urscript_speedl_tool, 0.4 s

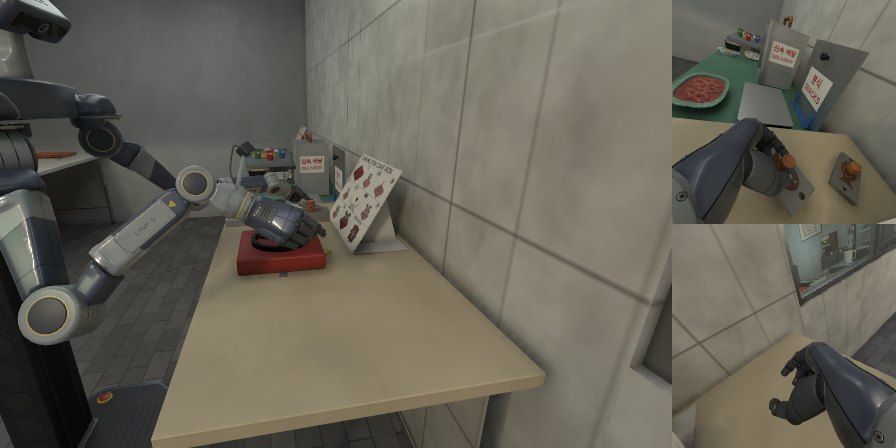R -50 242 665, 55 58 61, 74 -1 -67, 23, tips 15 21 125, 15 74 126, 6 44 74, -10 40 66, -21 39 60. L -118 387 1466, 78 57 26, 32 0 -95, 8, tips 14 -30 124, 15 -62 125, 7 -44 65, -9 -41 57, -21 -40 52. Base. Camera 443, 0 33 95, 100 0 0

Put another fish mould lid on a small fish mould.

speedl(in_tool([0.000, 0.000, 0.000, 0.00, 0.00, 0.00]), a=5) # right
rq_move(194) # right
set_thumb([0.000, 0.000, 0.000]) # right
set_index([0.000, 0.000, 0.000]) # right
set_middle([0.000, 0.000, 0.000]) # right
set_ring([0.000, 0.000, 0.000]) # right
set_little([0.000, 0.000, 0.000]) # right
speedl(in_tool([0.069, 0.126, -0.160, -0.50, 0.01, 0.36]), a=5) # left
rq_move(255) # left
set_thumb([0.003, 0.001, 0.000]) # left
set_index([0.000, 0.000, 0.000]) # left
set_middle([0.000, -0.002, -0.002]) # left
set_ring([-0.002, -0.002, -0.001]) # left
set_little([0.000, 0.000, 0.000]) # left
set_base([0.000, 0.000, 0.000])
